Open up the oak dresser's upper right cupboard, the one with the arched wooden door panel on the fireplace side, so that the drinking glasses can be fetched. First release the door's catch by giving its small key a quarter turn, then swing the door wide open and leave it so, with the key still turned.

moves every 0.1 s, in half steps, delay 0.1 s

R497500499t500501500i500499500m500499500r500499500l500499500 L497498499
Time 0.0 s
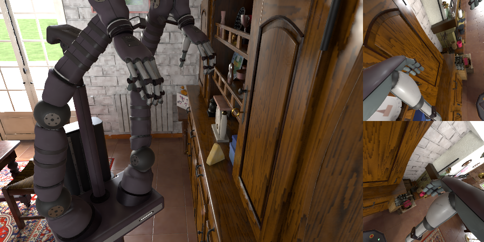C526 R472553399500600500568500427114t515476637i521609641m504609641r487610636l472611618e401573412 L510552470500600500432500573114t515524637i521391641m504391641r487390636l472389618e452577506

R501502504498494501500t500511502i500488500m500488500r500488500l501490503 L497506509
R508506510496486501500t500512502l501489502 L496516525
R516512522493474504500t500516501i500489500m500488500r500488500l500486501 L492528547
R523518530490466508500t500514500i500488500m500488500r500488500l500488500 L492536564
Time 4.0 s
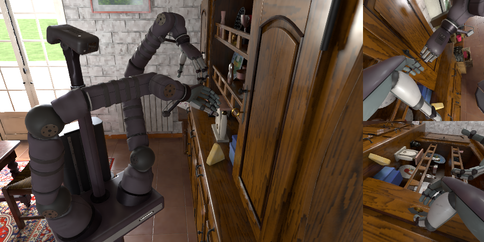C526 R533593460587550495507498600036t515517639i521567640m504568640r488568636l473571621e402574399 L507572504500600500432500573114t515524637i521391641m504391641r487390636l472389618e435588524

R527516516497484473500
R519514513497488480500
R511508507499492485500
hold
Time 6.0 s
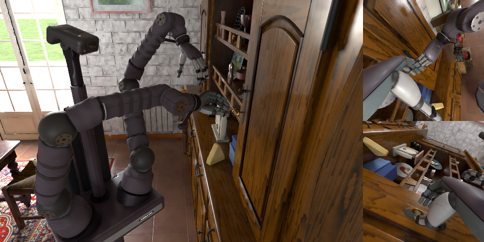C526 R544597465594534504496500600026t516521639i521562641m504562640r488563636l473565621e412578395 L507572503500600500432500573114t515524637i521391641m504391641r487390636l472389618e435588524

R538504500t499504500i500495500m500495500r500495500l500495500
R527502499t499504500i500495500m500495500r500495500l500495500
R516502499t500504500i500495500m500495500r500495500l500495500
R508498499t500504500i500495500m500495500r500495500l500495500
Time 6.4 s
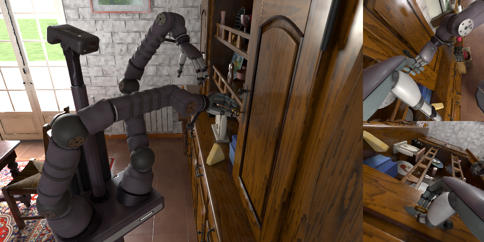C526 R551597465594535504496501600014t515526640i521555641m504555641r487556636l473558621e419580397 L507572503500600500432500573114t515524637i521391641m504391641r487390636l472389618e435588524

Rt500504500i500495500m500495500r500495500l500495500
Rt500505500i500495500m500495500r500495500l500495500
Rt500505500i500500499m500495500r500495500l500495500
Rt500501500i500498500m500499500r500495500l500495500
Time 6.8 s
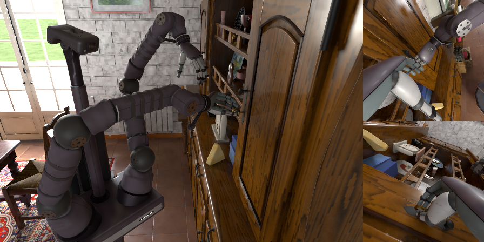C526 R552597466594534504495501600005t515531640i521550641m504550641r487550636l473552621e420581397 L507572503500600500432500573114t515524637i521391641m504391641r487390636l472389618e435588524

R499500496502500499500t501513495i499491496m500496497r500495500l500496500
R499500496511500501500t503527489i498484493m500492495
R500500494523500501500t504536483i497479489m501489493r501494497
R498498494535500503500t504535484m501489494r502494497
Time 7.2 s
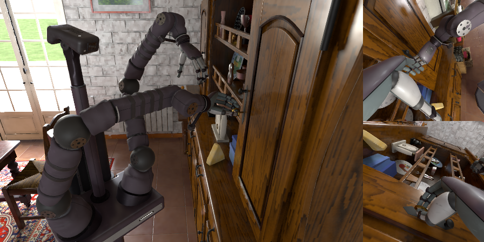C526 R552597466594534505496497600001t515533639i521549641m504550641r487546637l473547621e420581396 L507572503500600500432500573114t515524637i521391641m504391641r487390636l472389618e435588524

R498500494541500503500m501488494r502493496l500499500
R498502494545500502500m500486493r501496498
R498502494547500501500
R499502496547500503500
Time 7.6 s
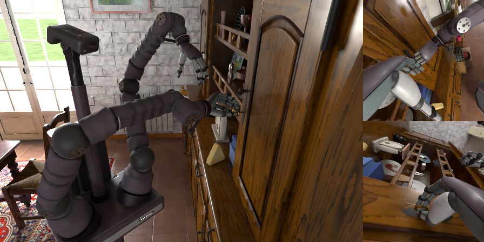C526 R552597465593533513496473596001t514534639i524547640m504552642r488541634l473546621e422584389 L507572503500600500432500573114t515524637i521391641m504391641r487390636l472389618e435588524

R499500496547500503500t507534484m501483491r500500501
R499500496547500503500
R499500496549500501500t509535484m501481490
R499500496549500501500t510534485i495484491r500499499e548570435
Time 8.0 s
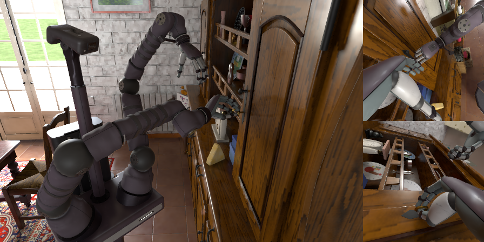C526 R552598465593529522496447585001t511534638i524546640m505554642r488541635l473546621e427590378 L507572503500600500432500573114t515524637i521391641m504391641r487390636l472389618e435588524

R499500496547500503500
R499500496547500503500e554584446
R499500496547500503500t511534484m499479488
R499500496549500501500
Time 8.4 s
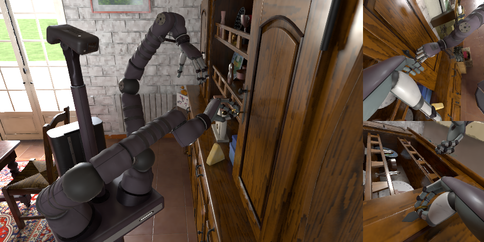C526 R552598465593523530498426567000t511534638i527544639m506554643r488540634l473546621e435602368 L507572503500600500432500573114t515524637i521391641m504391641r487390636l472389618e435588524

R499500496549500501500t512534484i491485491
R500500494549500501500
R500500494547500501500t513535484i492484491
R500502494547502501500
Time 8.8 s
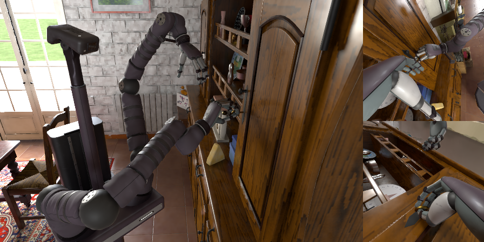C526 R552597466592515535498410543000t511534639i525545639m503554642r488540634l473546621e445619361 L507572503500600500432500573114t515524637i521391641m504391641r487390636l472389618e435588524

R500502494547502503500
R501500491549502503500t515535484i498483491
R501502491549502503500e545602521
R501502491549502501500
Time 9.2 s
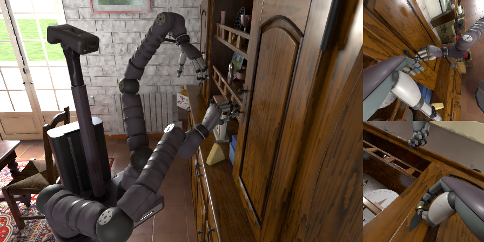C526 R552597466592506538500401516002t511534639i517548640m503554642r488540634l473546621e453635361 L507572503500600500432500573114t515524637i521391641m504391641r487390636l472389618e435588524

R501504491547502501500i502483491r500501501
R501504491547502501500
R502504493547502503500
R500504494545502502500i501481490m502480488r499503501
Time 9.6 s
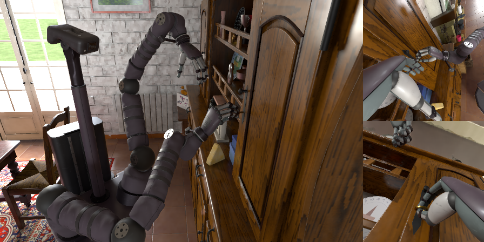C526 R552597466592496539500401488002t514534639i518549641m503553642r489539634l473546621e459652366 L507572503500600500432500573114t515524637i521391641m504391641r487390636l472389618e435588524

R500504494541502503500e523564551
R501504496535502503500
R501504496528500503500i498481490r500499500e513524532
R501504496520500502500
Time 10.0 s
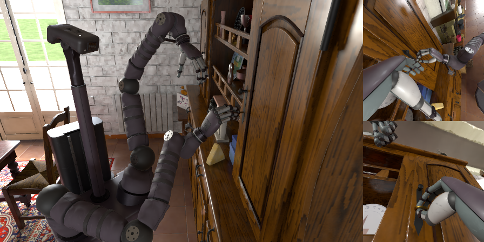C526 R552597466592488536502406466002t514534639i521548640m502554642r488542635l473546621e463662374 L507572503500600500432500573114t515524637i521391641m504391641r487390636l472389618e435588524

R500504494
Rt515535483i504483492r500501501
hold
R502504493503502501500
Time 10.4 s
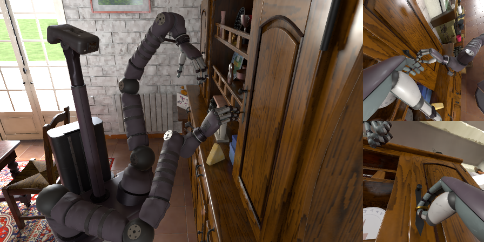C526 R552597466592486536502408461002t513534639i521547640m502554642r488541635l473546621e464663376 L507572504500600500432500573114t515524637i521391641m504391641r487390636l472389618e435588524

Ri496483491m503478487
hold
R500502494t511527489i497487493m502485492
R499504492503502501500t505510497i503494497m502493497
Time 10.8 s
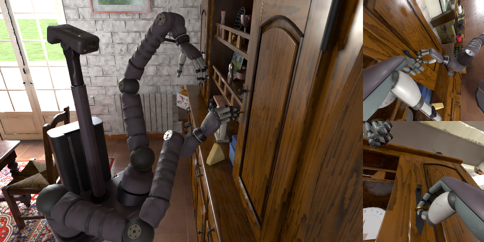C526 R552597466592486536501408461002t512533639i518547640m500554642r488541635l473546621e464663376 L507572504500600500432500573114t515524637i521391641m504391641r487390636l472389618e435588524

R493504492501504502500t502499500i504500500m501501500r500501500l500501500
R478504492494508500500t501497500i502503500m501503500r500504500l500504500
R461500496487512498500t501495500i502504500m500504499r500506500l500506500
R444480502478518497500t501485500i501516499m500513498r500519501l500519500
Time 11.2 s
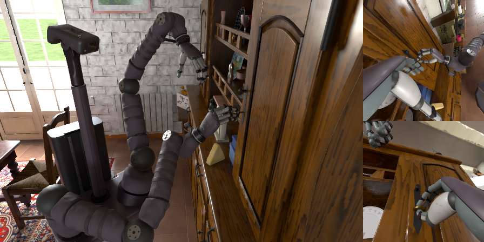C526 R550597465593487533500407463008t513531639i523551641m502558643r488544635l473549621e464663375 L507572503500600500432500573114t515524637i521391641m504391641r487390636l472389618e435588524

R437456506471524495500t501480500i500526498m501520497r499523501l500524500
R452432508467526496500t501485500i499520500m502513499r500517500
R475420508465526495500i498508501m502504500r500512500l500510500e491404503
R504414507466526494500r500508500l500504500e493408517
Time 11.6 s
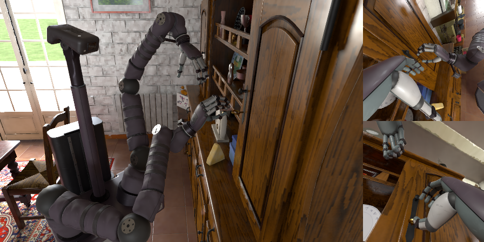C526 R541590465597489522494402479048t514512639i523574640m503575640r487567636l473573621e462653372 L507572503500600500432500573114t515524637i521391641m504391641r487390636l472389618e435588524

R522418508466526494500m500498500e494416525
R538436506471524495500i499499500
R544460504473522496500
R534482501
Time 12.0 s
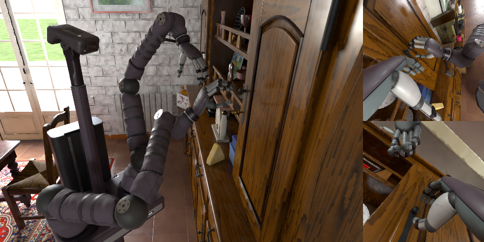C526 R546577466599489509489401500047t515511639i521573641m504573641r487574636l473576621e461638376 L507572503500600500432500573114t515524637i521391641m504391641r487390636l472389618e435588524

R515492499
hold
hold
hold
R497498499
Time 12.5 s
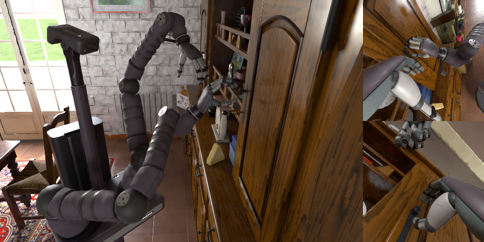C526 R550575466599489505489401506047t515511639i521573641m504573640r487574636l473576621e461634378 L507572503500600500432500573114t515524637i521391641m504391641r487390636l472389618e435588524

hold
R506498498t500504500i500495500m500495500r500495500l500495500
R519498500
R530500501i500495500m500495500r500495500l500495500
R534500501t500504500i500495500m500495500r500495500l500495500
R527500499i500495500m500495500r500495500l500494500
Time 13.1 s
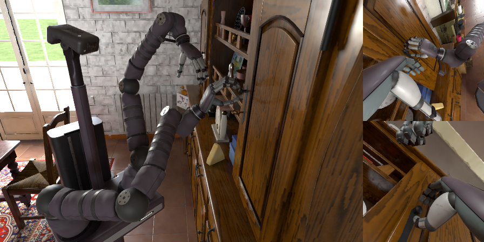C526 R553575466599489505489401506038t515514639i521568641m504568640r487569636l473571621e461634380 L507572503500600500432500573114t515524637i521391641m504391641r487390636l472389618e435588524

R519498500t500504500i500495500m500495500r500495500l500494500
R510498499t500504500i500495500m500495500r500495500l500494500
R504498499t500504500i500495500m500495500r500495500l500494500
R502498499t500504500i500495500m500495500r500495500l500494500
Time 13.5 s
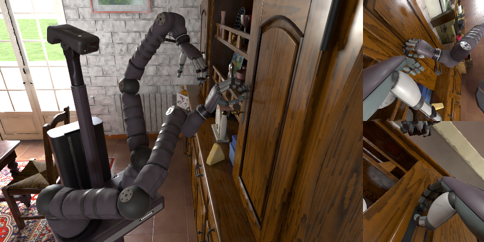C526 R557575466599489505489401506027t515519639i521561641m504561641r487562636l473563621e462634382 L507572503500600500432500573114t515524637i521391641m504391641r487390636l472389618e435588524

Rt500504500i500495500m500495500r500494500l500494500
R499498498t500504500i500495500m500495500r500494500l500494500
Rt500504500i500495500m500495500r500494500l500494500
Rt500504501i500499500m500494500r500494500l500494500
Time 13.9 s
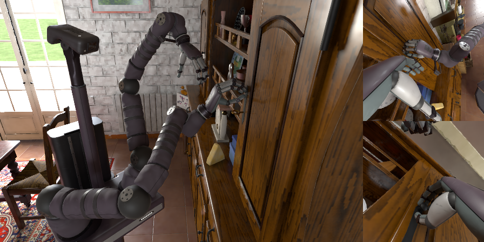C526 R558575466599489505489401506016t515524639i521555641m504555641r487555636l473555621e462634382 L507572503500600500432500573114t515524637i521391641m504391641r487390636l472389618e435588524

Rt500504500m500494499r500494500
Rt500505500m500499499r500495500
Rt500506500
Rt500505500
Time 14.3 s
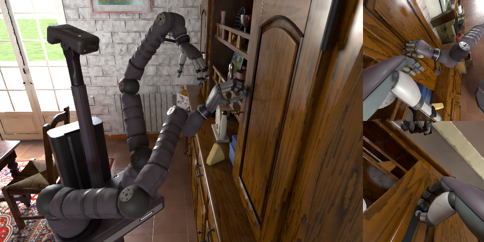C526 R558575466599489505489401506009t515529640i521555641m503552641r487547636l473550621e462634382 L507572503500600500432500573114t515524637i521391641m504391641r487390636l472389618e435588524

Rt500505500
Rt500503499i500497499m501498499r500501500
Rt501509497i499493497m501496498
Rt501516494i499490496m500494497
R494496502t501515495
R494496500t501515495
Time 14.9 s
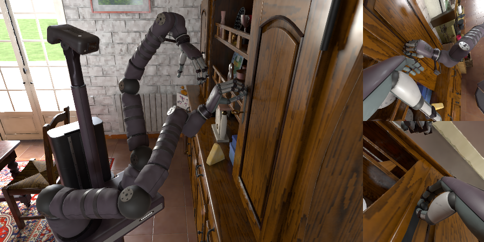C526 R558575466599489505489401506003t515534639i521553640m504552640r487547636l473549621e462634382 L507572503500600500432500573114t515524637i521391641m504391641r487390636l472389618e435588524

Rt501515495i499491496m501495498
Rt501516495
hold
R492496501
R487496500
R478496499499496498500e499506490
R470496497499494498500e496508482
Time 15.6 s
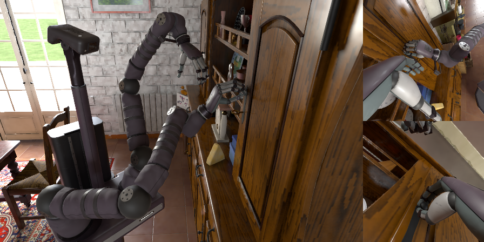C526 R558576466599489505489401506002t515536639i521553640m504551640r487547636l473549621e462634382 L507572503500600500432500573114t515524637i521391641m504391641r487390636l472389618e435588524

R458496495499490498500e490504472
R447496492500488500500e485502463
R437496487500484500500t501512496i499492497e482506451
R424496481500478500500t500510497i499493498m500496498e473506437
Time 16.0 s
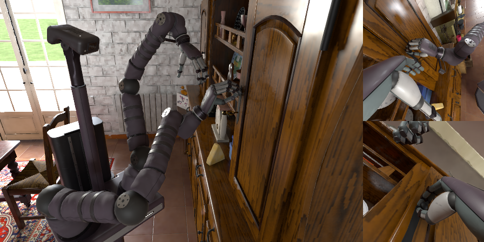C526 R551576465599489511488401505001t515536639i521553640m504551640r487547636l473549621e461635377 L507572503500600500432500573114t515524637i521391641m504391641r487390636l472389618e435588524

R410496475500474500500e464510423
R394496466499468498500e451512409
R384496456500466500500e442518401
R381496447500464500500t501512496e433524400
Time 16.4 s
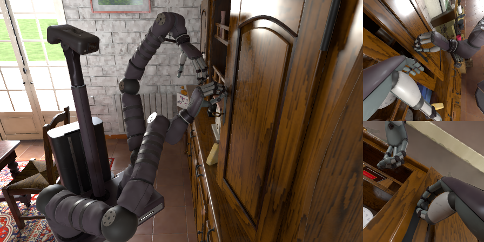C526 R535575461596489527487401503002t515535639i521553641m504551640r487547636l473549621e455636364 L507572503500600500432500573114t515524637i521391641m504391641r487390636l472389618e435588524

R384496442500464500500t501513496i499492497m501495498e425528401
R387496434500462500500t501515495e415532402
R390496429500462500500t501516494i499491496e408536406
R394496424500462500500e403546412
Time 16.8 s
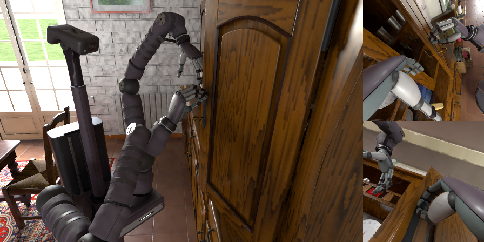C526 R515575452587489548488401500002t515535639i521552641m504551640r487547636l473549621e442641346 L507572503500600500432500573114t515524637i521391641m504391641r487390636l472389618e435588524

R397496418499462498500t501514495i499492496
R403496412499462498500t501512496i499494497m500496498
R408496408499462498500t501511497i500495498m500497498
R413498403500464500500t501513496i500494498m500496498
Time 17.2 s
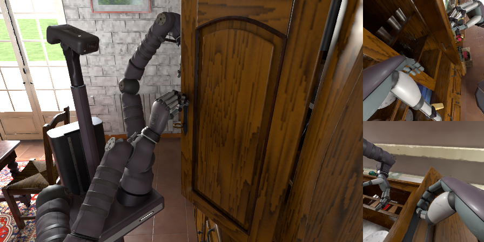C526 R497575438574489566487401498002t515535639i521552640m504551640r487547636l473549621e424650332 L507572503500600500432500573114t515524637i521391641m504391641r487390636l472389618e435588524

R418498399503464501500t501515495i499493497
R425496394503464501500t501517495i499492497
R432496392503462501500m501495498
R437496388503462503500
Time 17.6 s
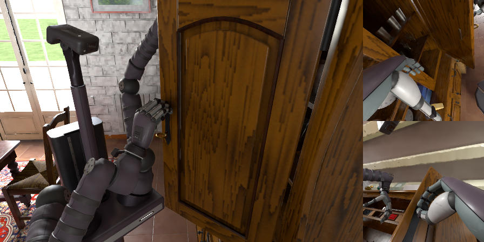C526 R483575420558489581489401494001t515535639i521551640m503551640r487547636l473549621e407660324 L507572503500600500432500573114t515524637i521391641m504391641r487390636l472389618e435588524

R442496384505462503500
R450496382506462504500e458532495
R456496380506462504500
R463496377504464507500
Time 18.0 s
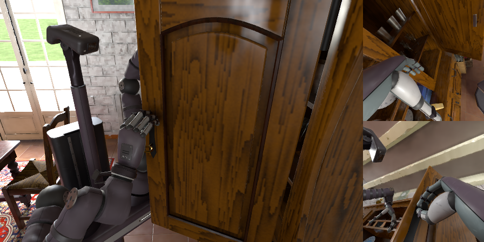C526 R473575400539488591494401489001t515535639i521552640m504551641r487547636l473549621e397669322 L507572503500600500432500573114t515524637i521391641m504391641r487390636l472389618e435588524

R469496375504464507500
R477496375505464509500
R485494374505462509500
R492494374505462509500t504516495m500493496
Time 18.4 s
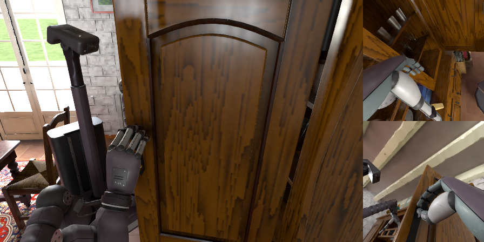C526 R467575378519487597501401486001t514535639i521552640m504552641r487547636l473549621e393670322 L507572503500600500432500573114t515524637i521391641m504391641r487390636l472389618e435588524

R498494374505464509500
R504494380503466508500
R510494391503468508500
R512494410502472506500
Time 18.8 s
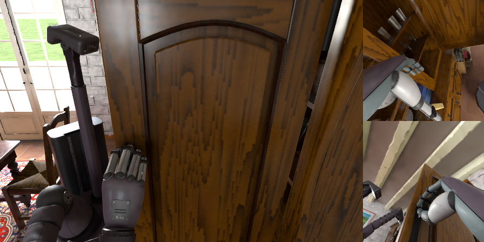C526 R467575356499486599509401486001t513535639i521551640m503552641r487547636l473549621e399666322 L507572503500600500432500573114t515524637i521391641m504391641r487390636l472389618e435588524

R509494427504478505500
R508494449503484503500t507516495
R503494465503488501500
R500494481
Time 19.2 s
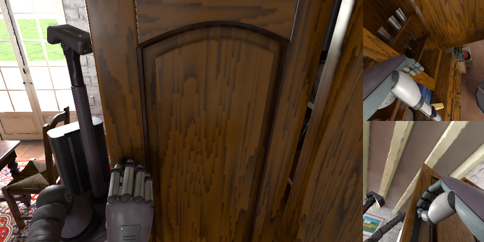C526 R469575344487485598514402487001t512536639i521551640m503552641r487547636l473549621e407661324 L507572503500600500432500573114t515524637i521391641m504391641r487390636l472389618e435588524

hold
hold
R493494498503500501500
hold
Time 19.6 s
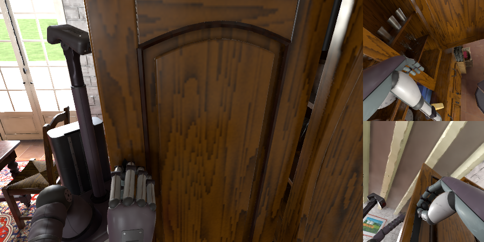C526 R469575342485485598514402487001t513536639i521551640m503552641r487547636l473549621e409659325 L507572503500600500432500573114t515524637i521391641m504391641r487390636l472389618e435588524

hold
Rt506512497i499495498m501494497
R495492497t502504499i500498499m500498499
R494492496t500499500i500501500m500501500r500501500l500501500
R496494493t500497500i500503500m500503500r500504500l500504500
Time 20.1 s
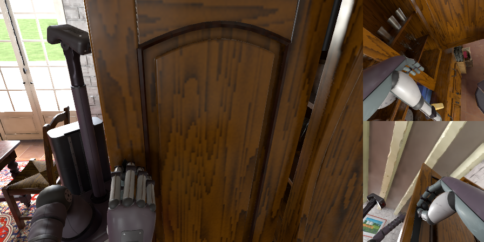C526 R469575342485485598515402487002t512535639i521552640m503553641r487547636l473549621e409659325 L507572503500600500432500573114t515524637i521391641m504391641r487390636l472389618e435588524

R497494492t501495500i500505500m500505500r500506500l500506500
R503498489t503483500i500516500m501511499r501515499l500520500
R507498483t503467499i500526500m500527498r500527500l500526500
R508498472t502475500i500520500m501521499r500523500
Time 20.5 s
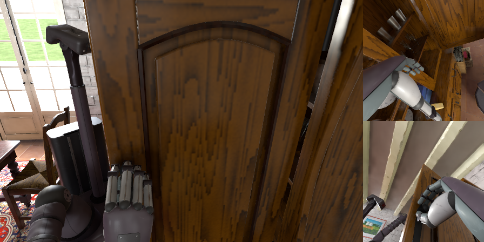C526 R469575340485484598514402486026t513522640i521563640m503563641r488559636l473564622e409659325 L507572503500600500432500573114t515524637i521391641m504391641r487390636l472389618e435588524

R501498458t501488500r500516500l500511499
R492498444t500500501m501501500l500506499e508460504
R477498438t500501500e501464502
R467498439t500501500l500502500
